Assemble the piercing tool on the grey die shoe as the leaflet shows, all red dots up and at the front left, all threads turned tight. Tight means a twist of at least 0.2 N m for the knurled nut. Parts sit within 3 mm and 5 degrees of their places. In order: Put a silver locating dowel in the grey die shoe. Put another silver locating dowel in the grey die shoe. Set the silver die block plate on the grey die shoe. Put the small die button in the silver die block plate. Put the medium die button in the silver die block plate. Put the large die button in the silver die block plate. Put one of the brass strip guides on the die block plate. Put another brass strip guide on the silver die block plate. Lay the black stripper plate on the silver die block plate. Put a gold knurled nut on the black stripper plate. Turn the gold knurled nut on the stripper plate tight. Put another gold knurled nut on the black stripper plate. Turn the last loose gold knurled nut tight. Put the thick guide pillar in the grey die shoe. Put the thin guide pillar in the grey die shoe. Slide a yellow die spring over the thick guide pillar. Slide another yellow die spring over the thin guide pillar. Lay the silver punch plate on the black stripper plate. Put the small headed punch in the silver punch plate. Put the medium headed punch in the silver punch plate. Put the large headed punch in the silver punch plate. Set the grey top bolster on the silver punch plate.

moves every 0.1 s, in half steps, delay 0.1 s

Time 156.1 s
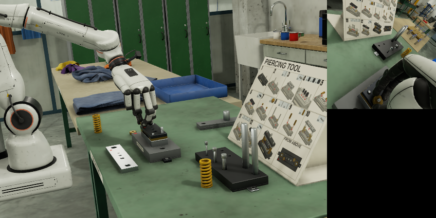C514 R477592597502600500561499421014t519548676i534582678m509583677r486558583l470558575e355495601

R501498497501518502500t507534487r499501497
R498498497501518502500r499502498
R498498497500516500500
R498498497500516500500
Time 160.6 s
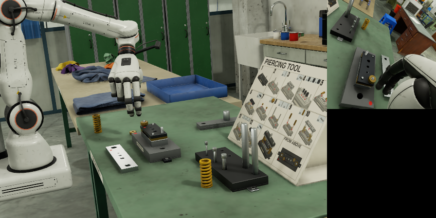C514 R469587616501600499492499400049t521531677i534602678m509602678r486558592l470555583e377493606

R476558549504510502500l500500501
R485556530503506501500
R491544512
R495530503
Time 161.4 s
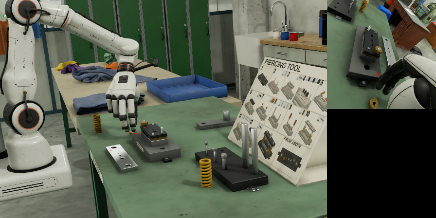C514 R464604628501600500485500401049t521531677i534602678m509602678r486557593l470556585e385494612

R499512498t500503500i500498500m500498500
R499524498501500502500t500505500i500496500m500495500
R500526500i500496500
R500520500t500504500i500496500m500495500
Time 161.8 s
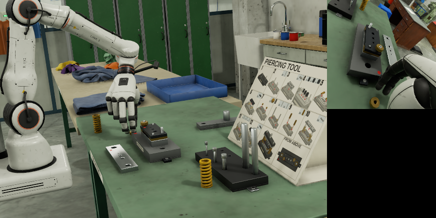C514 R464606628500600500485500401045t521534677i534600678m509600678r486557593l470556585e386494613

R499512498t500504500i500496500m500495500
Rt500504500i500496500
Rt500504500i500496500m500495500
Rt500504500i500496500m500495500
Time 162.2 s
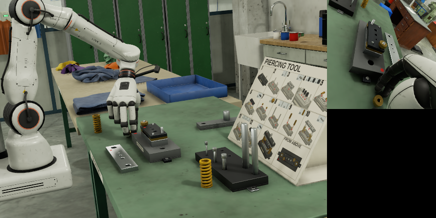C514 R464609628500600500485500401034t522539677i534595678m508593678r486557593l470556585e388494613

Rt500504500i500496500
Rt500504500i500496500m500495500
Rt500504500i500496500m500495500
Rt500504500i500496500m500495500
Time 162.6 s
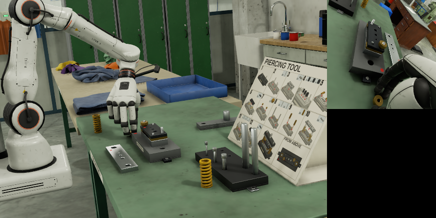C514 R464609628500600500485500401024t522544677i534590678m508588678r486557593l470556585e387494613

Rt499504500i500496500m500495500
Rt499499500i500496500m501500500
Ri500495500
Rt500506499i500499500m500497499
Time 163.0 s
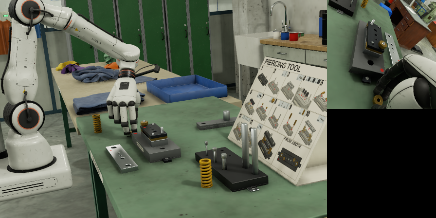C514 R464609628500600500485500401018t522545677i534585678m509584679r486557593l470556585e387494613

Rt501512497i499499499m499495498r500500496l501500496
Rt501510498i499500499
Rt501509498i499498499r500500496l501501496
Rt501509498i500496499m500495498r500500496l501501496
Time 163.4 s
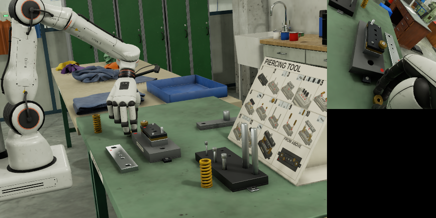C514 R464609628500600500485500401017t522547677i533585678m508584678r486557590l470556582e387494613

Rr500500496
Rr500501496l500501497
Rr500501496l500501497
hold
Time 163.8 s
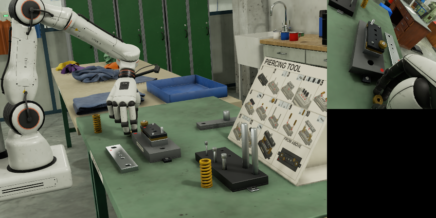C514 R464609628500600500485500401016t522547677i534585678m509584678r486557586l470557577e387494613

R499494498r499501496l500501497
R501480497
R504464491500498500500
R512448477500494500500r500502498l500501498
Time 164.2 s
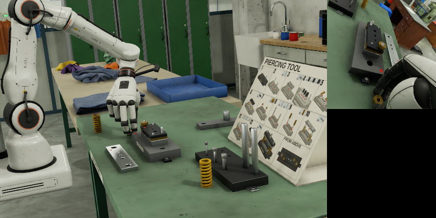C514 R464608628500600500485500401016t522547677i534585678m509584678r486558581l469558574e387494613

R520438460500490500500
R527432444500486500500t500511497i499495498m500494498r500502499
R533432434500484500500t500512496
R536432432499484498500t500513496i498494498m500493497r499501500
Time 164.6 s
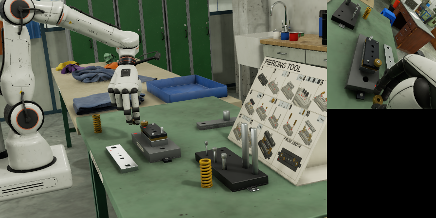C514 R468595620499600501492501400016t522547677i534585678m509584678r486560579l469559572e380493608

R539436428497484499500
R540446423497482499500t501512497
R543456416497480499500
R546472412498480497500
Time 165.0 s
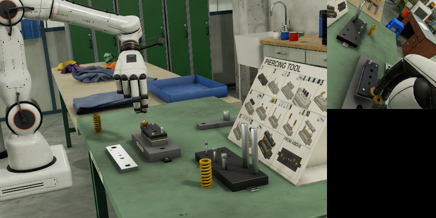C514 R476581604499600502505502400016t521547676i533585678m509584678r485561579l469559572e374493605

R547488411498478497500
R549504410496478498500
R545516415496480498500
R535526433498484497500
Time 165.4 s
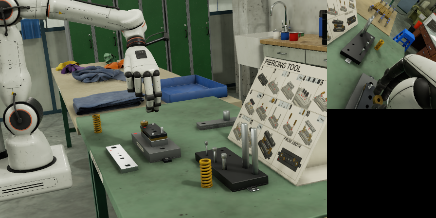C514 R486578585498600502521502402016t521547677i533585678m509584678r485561579l469559572e374493604

R523530453498488497500
R511530479
R503524493
R500512500
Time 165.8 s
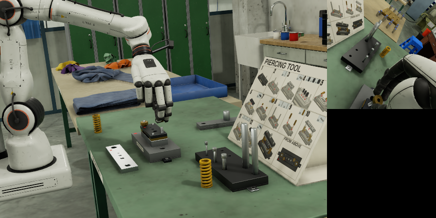C514 R492584574498600501530502405016t521547677i533585678m509584678r485561579l469559572e378493604

Rt501509498i500496499m500495498
R498500501
R498500501499500498500
hold
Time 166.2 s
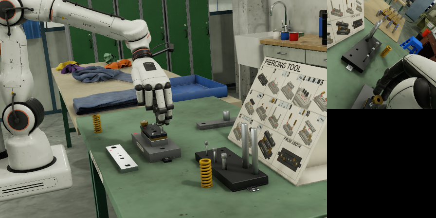C514 R492586574499600501530501405016t522547677i534585678m509584678r485561579l469559572e378493604

hold
R499500498
R499504498502500499500
R497508499
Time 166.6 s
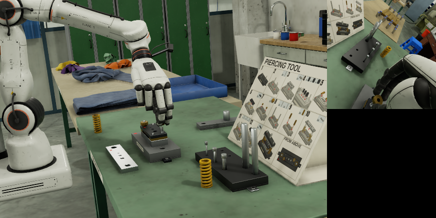C514 R492586574500600500530500405016t522547677i534585678m509584678r485561579l469559572e377493604

R498506501
R498506501
R500508500
R500510500
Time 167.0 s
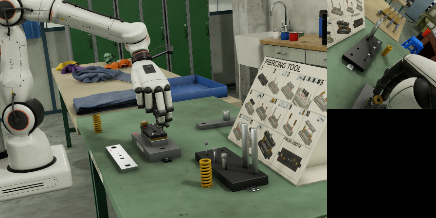C514 R492588574500600501530501405016t522547677i534585678m509584678r485561579l469559572e378493604

R499510498
R499510498
R500510500
R498508501
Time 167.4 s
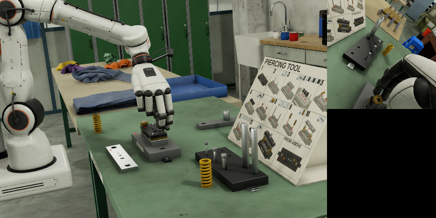C514 R492590574500600501530501405016t522547677i534585678m509584678r485561579l469559572e378493604

hold
R500500500
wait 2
Rt500507498i499497499m500497499
Rt500502500i500499500m500499500
Rt500499500i500501500m500501500
Rt500499500i500502500m500501500
Rt500498500i500502500m500502500
Rt500498500i500503500m500503500
Rt500494500i500506500m500508500r500499502l500499502
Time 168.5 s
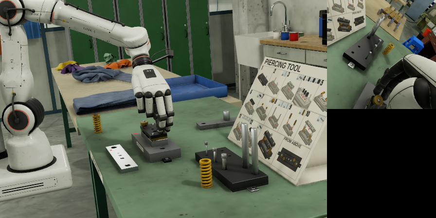C514 R492591574500600501530501405020t521544677i534587678m509586678r485561579l469559572e379493604

Rt500493499i500508500m500510499r500499505l501498505
Rr500498505l502496506
Rm500503500r500498509l501498507
Rt500499500
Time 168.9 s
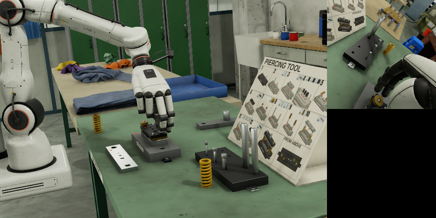C514 R492591574500600501530501405036t521538676i534595678m509595677r486559584l469557577e379493604

Rr500499507l500500505
Rr500500503
Rr500500503l501500502
Rl501500502
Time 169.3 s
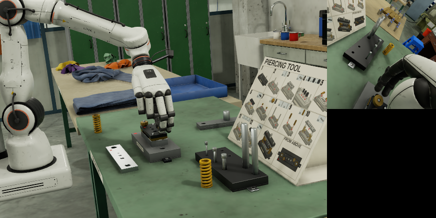C514 R492591574500600501530501405038t521537676i534595678m509596678r486557593l469556583e379493604

Rl501500501
hold
R505500501500502500500
R531502509499502498500
R548504518497502499500
